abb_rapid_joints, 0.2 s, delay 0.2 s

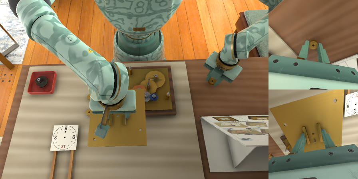R joints 122 11 -108 62 -102 103 16, 633 -79 161, 0 -1 -100, 0 -100 1, 48. L joints 80 62 -70 120 -140 113 156, 462 280 38, 1 0 -100, 68 73 1, 26. Torso joints 188. Base. Camera 818 -18 706, -44 -2 -90, 2 100 -3
T_ROB_R: MoveAbsJ [122.1,10.7,-107.8,62.1,-101.7,103.3,15.7], vmax, fine, tool0;
T_ROB_R: g_MoveTo 47.7;
T_ROB_L: MoveAbsJ [79.7,61.8,-70.4,120.5,-139.8,113.3,155.8], vmax, fine, tool0;
T_ROB_L: g_MoveTo 25.8;
Set_torso [188.3];
Set_base [0.0,0.0,0.0];

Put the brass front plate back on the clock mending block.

T_ROB_R: MoveAbsJ [123.9,10.8,-103.0,81.8,-102.2,101.5,36.3], vmax, fine, tool0;
T_ROB_R: g_MoveTo 37.6;
T_ROB_L: MoveAbsJ [79.7,61.8,-70.4,120.6,-139.9,113.4,155.9], vmax, fine, tool0;
T_ROB_L: g_MoveTo 0.0;
Set_base [0.1,0.1,0.0];
